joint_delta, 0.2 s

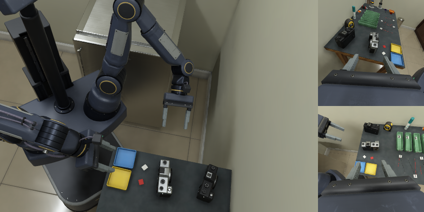R joints -19 5 17 108 -3 44 156, 396 11 1118, 34 53 -78, 84 -54 0, 62. L joints 45 -4 -1 125 54 57 63, 370 303 1004, 63 -54 -55, -60 -80 10, 75. Torso joints 471. Camera 718 -111 2012, -38 35 -86, 57 82 8

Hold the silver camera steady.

R434608496446386496645488 L471565519559620412338500
